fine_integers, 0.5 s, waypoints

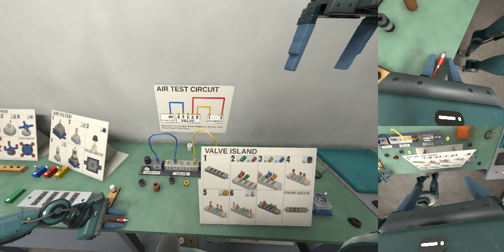R 366 -311 1400, 0 0 -100, 0 -100 0, 110. L 354 224 867, 12 -62 -78, -99 -9 -8, 29. Base. Camera 117 -12 1436, 83 -11 -55, -13 -99 0
36554,-31120,140030,-31414,0,-13,11000,35386,22434,86697,19217,-18131,7530,2873,0,0,0

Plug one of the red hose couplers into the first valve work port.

36613,-31077,139974,-31416,-1,7,11000,35392,22504,86444,19247,-18147,7508,0,7,2,2
